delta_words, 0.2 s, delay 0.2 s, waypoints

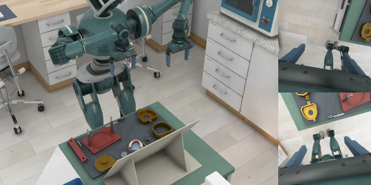R -87 1013 1522, 0 100 0, -85 0 -53, 110. L 196 1061 1672, 0 100 0, -85 0 -53, 110. Base. Camera 1297, -1 61 80, 100 1 0

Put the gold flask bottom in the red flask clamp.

R left 1 tipaway 0 L left 1 tipaway 0 B510533522
